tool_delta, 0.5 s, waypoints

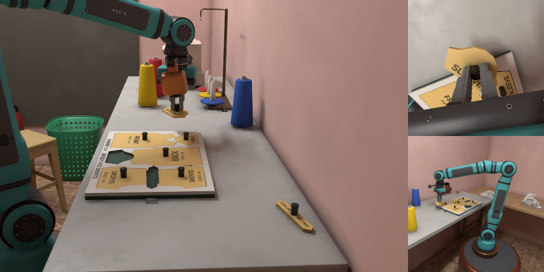R -75 341 1307, 0 100 1, 99 0 -12, 14. Camera 430, 1 32 95, 100 -2 0

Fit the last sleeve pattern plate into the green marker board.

R303421499500499535486
